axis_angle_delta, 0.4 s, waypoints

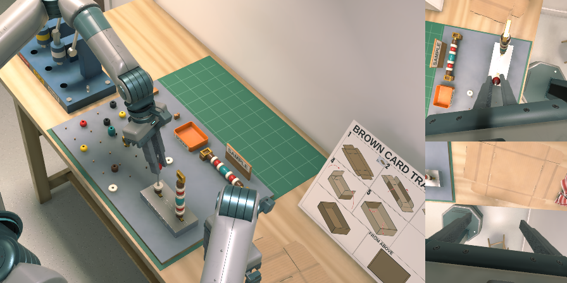R 463 -440 272, 0 0 -100, 0 -100 0, 128. L 543 -10 160, 11 -23 -97, -91 -42 0, 20. Base. Camera -8 -986 1480, 40 54 -74, 84 -54 5

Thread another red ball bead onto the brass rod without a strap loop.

right position: 0.0 0.1 0.0; rotation: -0.76 -0.65 0.05 0.1
left position: 0.0 0.0 -6.4; rotation: -0.28 -0.15 0.95 1.0; gripper: 0.0
base: 0.1 0.0 0.0
